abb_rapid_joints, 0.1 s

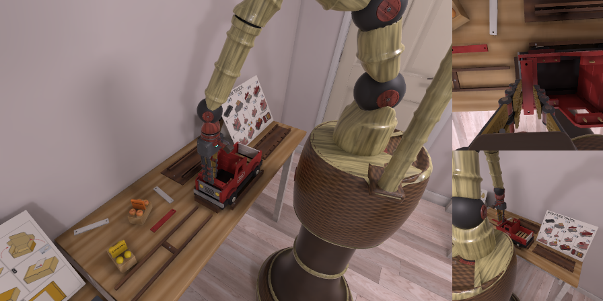R joints -15 20 41 96 1 22 29, 508 131 147, 0 1 -100, -27 -96 -1, 21. Torso joints 423. Base. Camera 239 781 799, 25 -76 -60, -95 -32 1
MoveAbsJ [-14.9,20.4,41.1,96.3,1.5,21.7,29.4], vmax, fine, tool0;
g_MoveTo 21.4;
Set_torso [422.7];
Set_base [0.0,0.0,0.0];

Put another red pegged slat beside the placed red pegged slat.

MoveAbsJ [-11.8,19.5,41.7,97.7,-0.5,20.9,27.7], vmax, fine, tool0;
g_MoveTo 15.6;
Set_base [-0.1,-0.2,0.0];
